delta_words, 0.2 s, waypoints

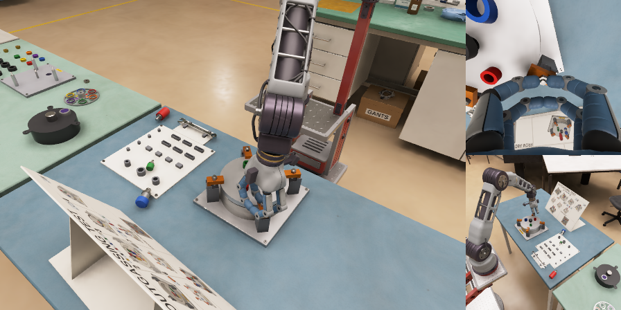R 70 577 491, -11 99 -7, 59 1 -81, 8, tips 19 -12 130, 18 12 130, -18 6 130, -18 -6 130. Base. Camera 665, 2 64 77, 100 -2 0

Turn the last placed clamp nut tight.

R left 4 down 1 away 9 cw 28 close 8t500507496i500489494m500490493r500510493
